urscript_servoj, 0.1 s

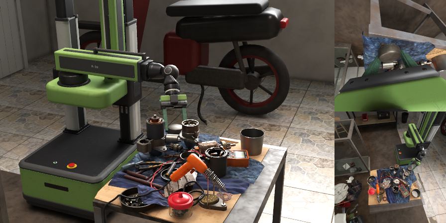R joints -88 5 -38 -70 65, 218 609 572, 59 33 -74, -50 87 -1, 67. Torso joints 262. Camera 1964 1340 1435, -85 -37 -38, -40 92 -2
servoj([-1.5364, 0.005, -0.6589, -1.2136, 1.1376])
rq_move(100)
set_torso([0.262])

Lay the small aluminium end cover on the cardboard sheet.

servoj([-1.5309, 0.004, -0.6440, -1.2090, 1.1336])
rq_move(123)
